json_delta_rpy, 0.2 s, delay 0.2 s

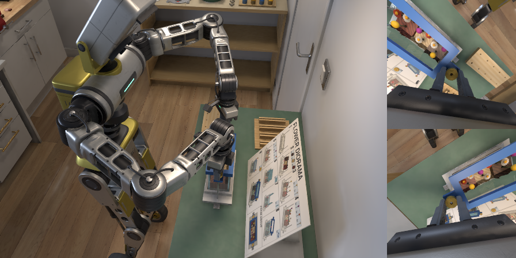R 441 -77 167, 0 0 -100, 11 99 0, 25. L 406 156 166, -1 0 -100, -59 81 1, 27. Base. Camera 581 -750 1065, -23 67 -71, 95 30 -2

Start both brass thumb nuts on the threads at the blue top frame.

{"right": {"position": {"x": 0.1, "y": 0.3, "z": -0.1}, "rotation": {"roll": 0.0, "pitch": -0.1, "yaw": -25.6}, "grip": 0.16}, "left": {"position": {"x": -0.4, "y": -0.2, "z": 0.3}, "rotation": {"roll": -0.3, "pitch": -0.1, "yaw": -25.4}, "grip": 0.16}}
